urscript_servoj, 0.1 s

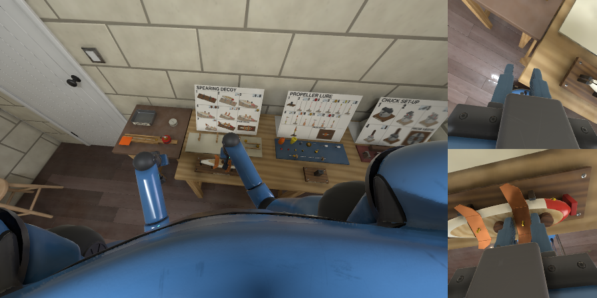R joints -19 4 102 0 -106 33, 436 -91 87, 0 0 -100, -24 -97 0, 27. L joints 6 -9 124 0 -91 0, 456 254 157, 42 4 -91, 10 -99 0, 28. Torso joints 775. Camera 95 -9 863, 48 -7 -87, -15 -99 0
servoj([-0.3378, 0.0662, 1.7793, -0.0021, -1.8417, 0.5776]) # right
rq_move(183) # right
servoj([0.1024, -0.1512, 2.1728, 0.0014, -1.5881, 0.0033]) # left
rq_move(179) # left
set_torso([0.775])

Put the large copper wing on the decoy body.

servoj([-0.3363, 0.0690, 1.8003, -0.0036, -1.8661, 0.5756]) # right
rq_move(153) # right
